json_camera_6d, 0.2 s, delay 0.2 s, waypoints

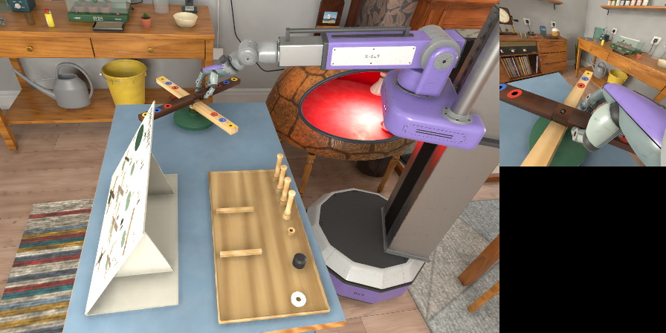R -174 -269 1224, -41 86 30, -71 -51 49, 26, tips 15 27 122, 24 68 123, 7 68 122, -8 29 64, -17 31 57. Camera 730, 8 -74 -67
{"arm": {"position": [-0.174, -0.269, 1.224], "rotation": [-0.573, 0.017, -0.819, -0.709, -0.510, 0.486], "gripper": 0.026, "thumb": [0.015, 0.027, 0.122], "index": [0.024, 0.068, 0.123], "middle": [0.007, 0.068, 0.122], "ring": [-0.008, 0.029, 0.064], "little": [-0.017, 0.031, 0.057]}}

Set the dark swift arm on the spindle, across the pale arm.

{"arm": {"position": [-0.176, -0.261, 1.231], "rotation": [-0.573, 0.015, -0.819, -0.707, -0.515, 0.485], "gripper": 0.012, "thumb": [0.018, 0.053, 0.112], "index": [0.022, 0.053, 0.119], "middle": [0.006, 0.057, 0.118], "ring": [-0.008, 0.029, 0.064], "little": [-0.016, 0.030, 0.058]}}
